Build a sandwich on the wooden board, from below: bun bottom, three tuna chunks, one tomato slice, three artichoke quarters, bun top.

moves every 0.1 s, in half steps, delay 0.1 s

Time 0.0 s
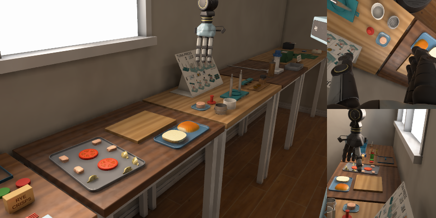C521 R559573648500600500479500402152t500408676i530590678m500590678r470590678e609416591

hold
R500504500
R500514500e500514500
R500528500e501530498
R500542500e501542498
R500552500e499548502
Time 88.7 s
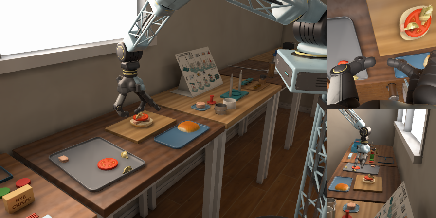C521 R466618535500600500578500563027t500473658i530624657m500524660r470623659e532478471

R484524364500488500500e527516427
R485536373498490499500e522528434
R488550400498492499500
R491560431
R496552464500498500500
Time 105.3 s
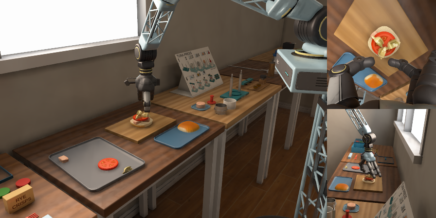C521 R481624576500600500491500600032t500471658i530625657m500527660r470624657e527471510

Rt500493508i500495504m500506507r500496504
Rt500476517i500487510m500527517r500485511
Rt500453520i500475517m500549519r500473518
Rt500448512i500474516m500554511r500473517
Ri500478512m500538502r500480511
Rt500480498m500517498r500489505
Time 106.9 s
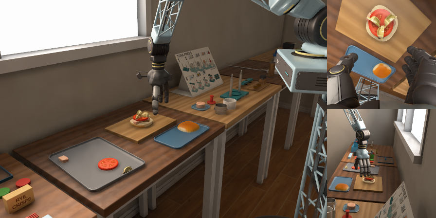C521 R503617574499600500527500596127t500423677i530574679m500574678r470573679e534457507

R635520492501564498500t500506500i500490500m500490500r500491500
R611534494501554498500t500507499i500496500m500496500r500496500
R581546494499540497500t500508499i500497500m500497500r500497500
R545544500499522497500t500498500m500498500e482526525
R519536501t500500501i500496500m500496500r500496500e483528513
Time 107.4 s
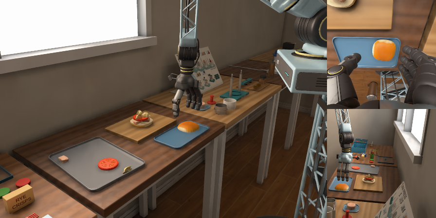C521 R532625572500600500569501573108t500432676i530563678m500563678r470563678e534456515

R505520498t500500499i500499500m500499500r500499500
R501508498500500500500t500506499
Rt500505500i500499500m500499500r500499500
Rt500503500i500501500m500501500r500501500
hold
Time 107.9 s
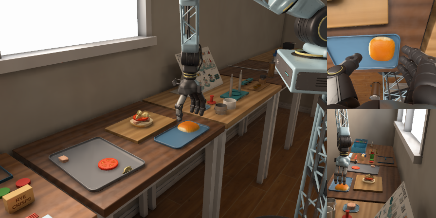C521 R533629572500600500570500572104t500434676i530561678m500561678r470561678e533459515

R502510501
R504522501500498500500
R504532501
R502538501
R501536498
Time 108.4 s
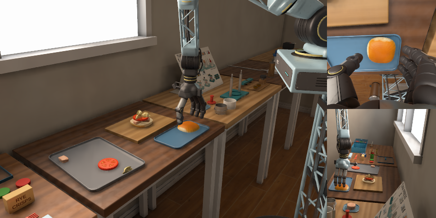C521 R533635572500600500569500572104t500435676i530562678m500562678r470562678e530463518

R500532500
R500524500e489522502
R501518498
R496508494
R489502490
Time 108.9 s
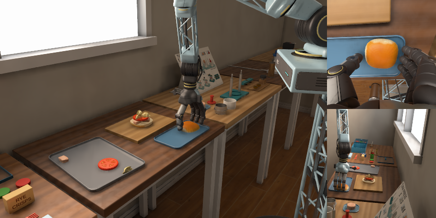C521 R533640572500600500569500572105t500435676i530563678m500563678r470562678e528468519

R486502486
R487502484
R487500484
R488498487
R492500493
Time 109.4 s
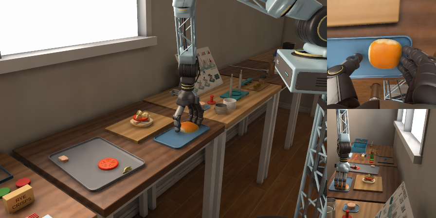C521 R530641568500600500569500572105t500435676i530563678m500563678r470562678e528468516

hold
R504502506
R509504510
R511506510
R508506507
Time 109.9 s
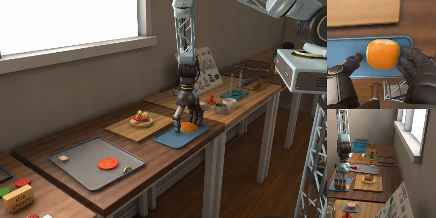C521 R531641570500600500569500572105t500435676i530563678m500563678r470562678e527469518

R503506503
R502508501
hold
R500506500
Rr500501500
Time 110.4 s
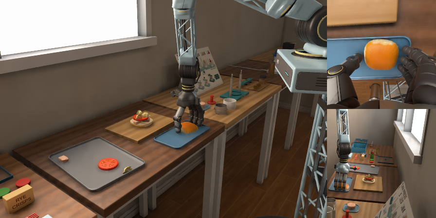C521 R531642570501600500569499572104t500435676i530563678m500563678r470562678e527470518

hold
Rt500502500i500498500m500498500r500498500
R500502500t500505500i500494500m500494500r500494500
R500498500t500509500i500491500m500491500r500491500
Rt500511500i500489500m500488500r500488500
Rt500509500i500488500m500488500r500488500
Rt500507500i500488500m500488500r500488500
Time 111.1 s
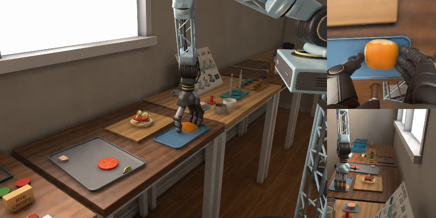C521 R531642570500600500569500572087t500443676i530553678m500553678r470552678e527469518

Rt500506500i500489500m500489500r500495500
Rt500507500i500495500m500495500r500495500
Rt500510500i500495500m500495500r500496500
Rt500501500i500499500m500499500r500499500
Rt500501500i500498500m500498500r500499500
